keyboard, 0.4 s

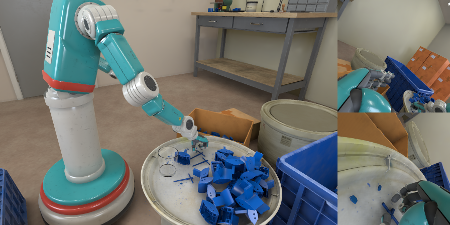R 119 495 669, 6 99 -10, 84 0 54, 10, tips 11 17 72, 11 44 73, 4 29 49, -6 26 44, -14 26 40. L -156 278 991, 37 -2 -93, -93 2 -37, 63, tips 10 8 81, 14 -69 82, 3 -70 83, -8 -70 80, -19 -69 68. Camera 794, 0 44 90, 100 0 0

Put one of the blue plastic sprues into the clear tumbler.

R> d1 f5 q1 x1
